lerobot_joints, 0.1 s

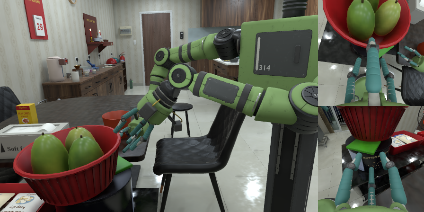R joints 53 80 -120 86 -108 -57 -26, 445 -421 85, 91 38 -17, 41 -76 50, 50. L joints 61 -9 -66 73 -142 65 -110, 546 -230 203, 43 -53 -73, -16 -84 52, 62. Torso joints 732. Camera 871 273 454, -64 -72 -27, -74 67 -4
{"right_j1.pos": 52.9, "right_j2.pos": 79.7, "right_j3.pos": -119.6, "right_j4.pos": 86.3, "right_j5.pos": -108.3, "right_j6.pos": -56.7, "right_j7.pos": -25.8, "right_grip.pos": 49, "left_j1.pos": 61.3, "left_j2.pos": -8.8, "left_j3.pos": -65.5, "left_j4.pos": 73.4, "left_j5.pos": -141.7, "left_j6.pos": 65.1, "left_j7.pos": -110.3, "left_grip.pos": 61, "t1.pos": 732.3}

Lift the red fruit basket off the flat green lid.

{"right_j1.pos": 52.9, "right_j2.pos": 79.6, "right_j3.pos": -119.6, "right_j4.pos": 86.3, "right_j5.pos": -108.1, "right_j6.pos": -56.6, "right_j7.pos": -25.8, "right_grip.pos": 49, "left_j1.pos": 61.2, "left_j2.pos": -9.2, "left_j3.pos": -65.8, "left_j4.pos": 72.5, "left_j5.pos": -142.0, "left_j6.pos": 64.5, "left_j7.pos": -110.3, "left_grip.pos": 61, "t1.pos": 732.3}
